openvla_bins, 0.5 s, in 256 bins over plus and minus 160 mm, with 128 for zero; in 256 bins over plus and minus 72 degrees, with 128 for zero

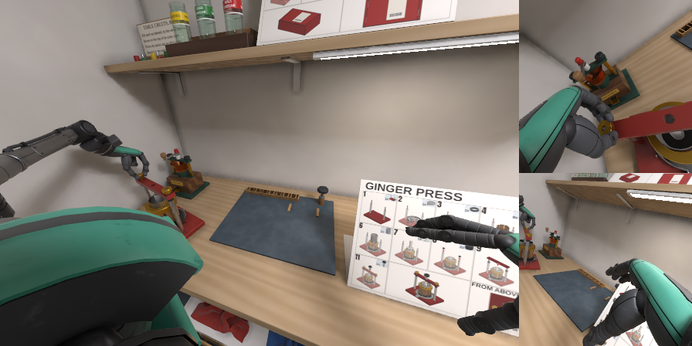R 257 142 245, -44 49 76, -15 -87 47, 96, tips 15 -12 123, 21 106 124, 4 106 125, -13 107 122, -28 104 102. L -463 7 672, 6 87 48, -28 48 -83, 17, tips 18 -31 124, 23 -59 124, 7 -66 125, -10 -43 56, -22 -42 51. Base. Head 46 26. Camera 527, -5 -88 -48

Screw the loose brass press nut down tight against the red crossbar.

128 128 128 128 128 128 255 128 128 128 128 128 128 128 128 128 128 128 128 128 128 128 128 128 128 128 128 128 64 132 141 132 129 124 129 128 119 130 128 128 128 128 128 128 128 128 128 128 128
